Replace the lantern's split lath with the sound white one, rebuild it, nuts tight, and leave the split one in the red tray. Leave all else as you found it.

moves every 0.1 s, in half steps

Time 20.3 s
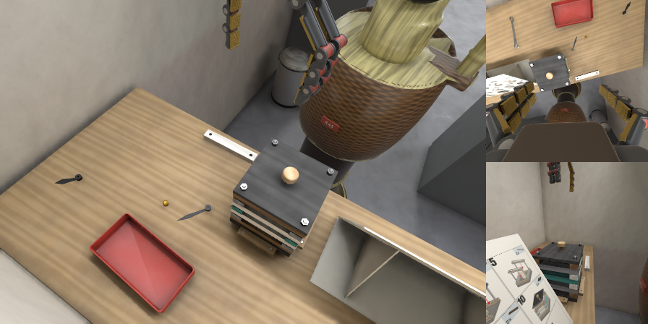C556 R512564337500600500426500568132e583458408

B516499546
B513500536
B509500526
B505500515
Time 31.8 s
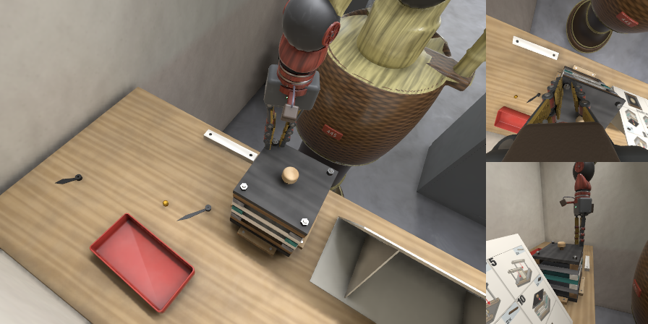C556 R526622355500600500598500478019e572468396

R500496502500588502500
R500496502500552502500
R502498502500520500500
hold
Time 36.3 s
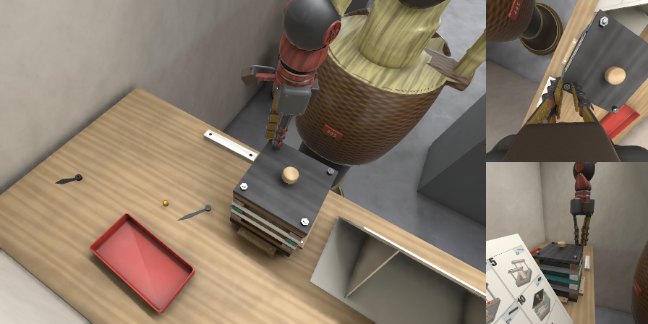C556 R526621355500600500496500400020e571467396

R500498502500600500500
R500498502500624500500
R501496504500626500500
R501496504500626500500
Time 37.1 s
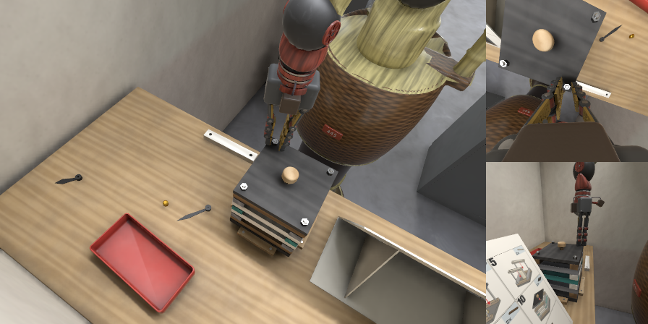C556 R526621355500600500403500524020e571467396

R502496502500624500500
R500496502500626500500
R500498502500626500500
R500498502500626500500
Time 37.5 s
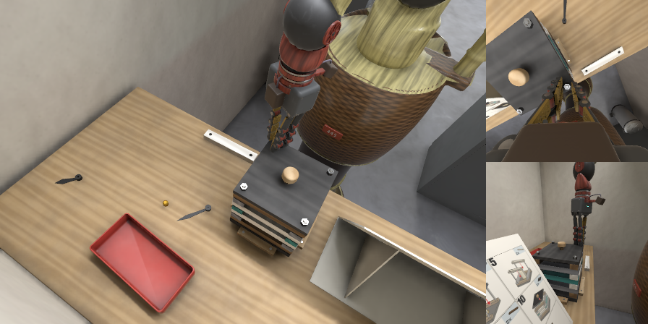C556 R526621355500600500458500591020e571467396

R500498502500626500500
R500496502500626500500
R501496504500626500500
R501496504500624500500
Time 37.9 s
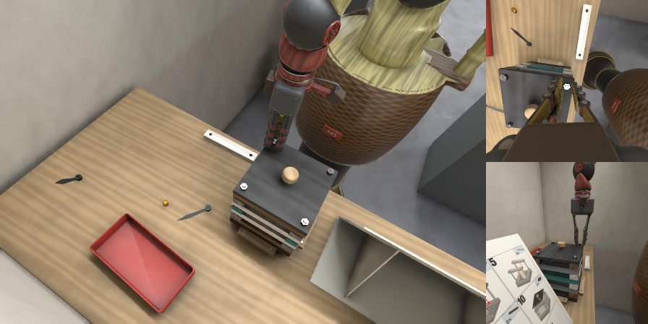C556 R526621355500600500545500589020e571467396

R500498502500624502500
R500498502500626502500
R502498502500626500500
R502496502500626500500
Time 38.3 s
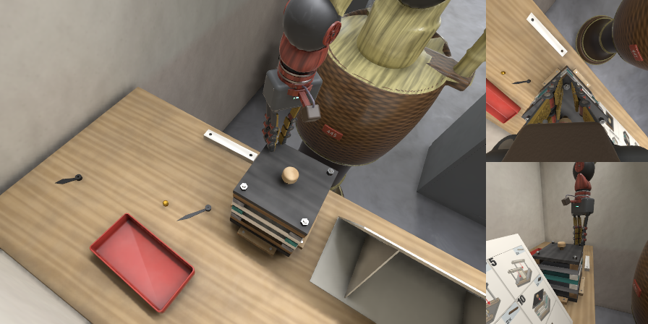C556 R526621355500600500598500521020e571467396

R500496502500622500488
R500496502500608502500
R500498502500588502500
R500498502500554500500
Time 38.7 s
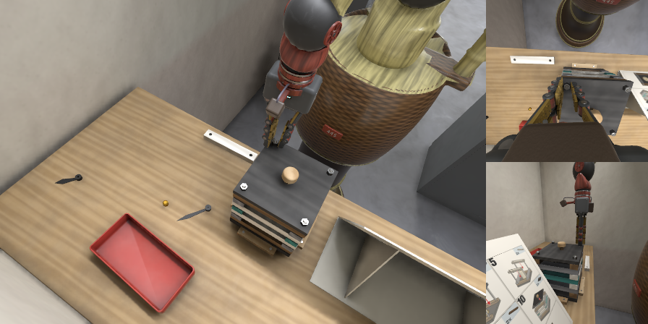C556 R526621355500600500587500452015e571467396

hold
hold
hold
hold
hold
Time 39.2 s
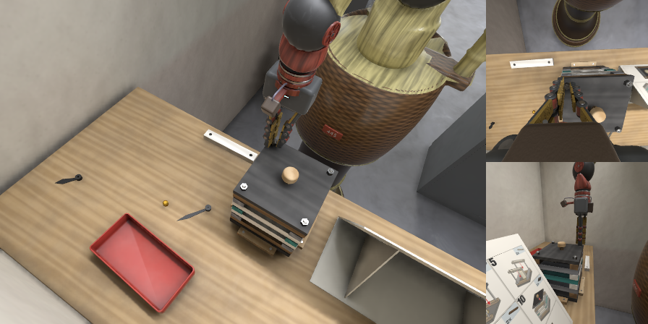C556 R526621355500600500586500448012e571467396

R500496502498452500500
R500496502498404500500
R500496502500380500500
R500496502500378500500
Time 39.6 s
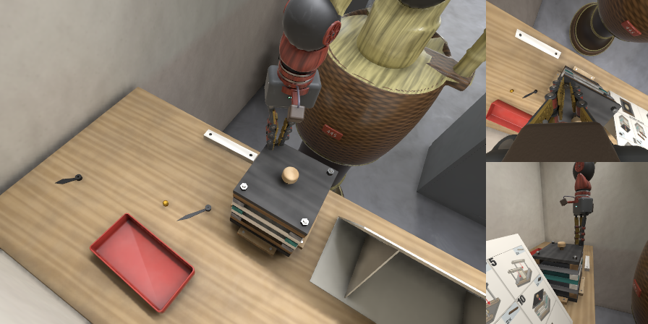C556 R526621355500600500599500511012e571467396

R500496502500378500500
R500496502500378500500
R500496502500378500500
R500496502500378498500
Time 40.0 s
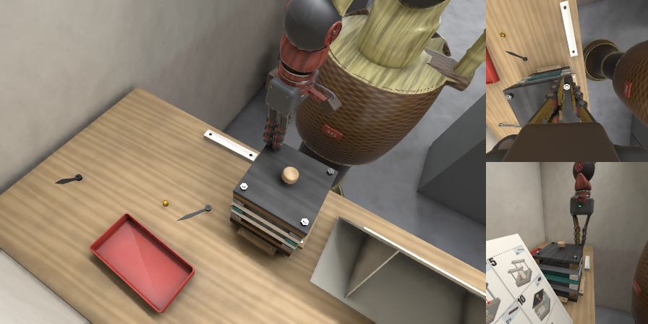C556 R526621355500600500556500583012e571467396

R500496502500378498500
R500496502500378498500
R500496502498378500500
R502496502498378500500
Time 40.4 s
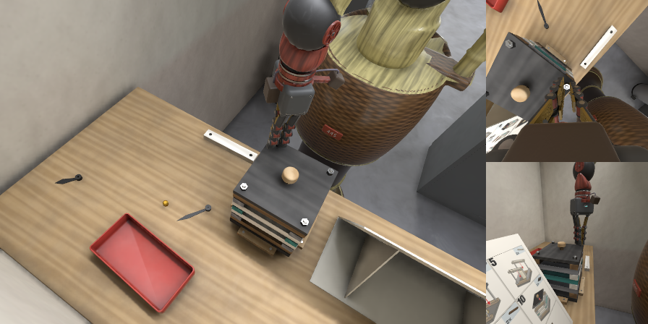C556 R526621355500600500472500596012e571467396

R502496502500378500500
R502496502500378500500
R502496502500378500500
R502496502500378500500
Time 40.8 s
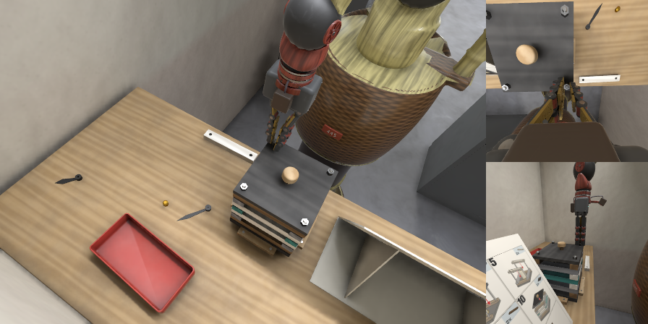C556 R526621355500600499409500541012e571467396

R502496502502378500500
R502496502502378500500
R502496502500378498500
R503496504500376498500
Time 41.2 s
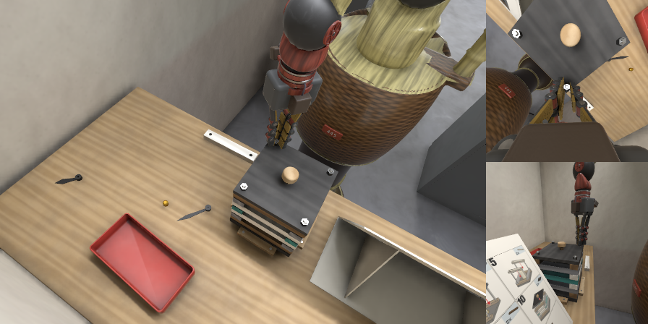C556 R526621355500600500410500456012e571466396

R503496504500378500500
R503496504500378500500
R503496504500378500500
R503496504500386500510
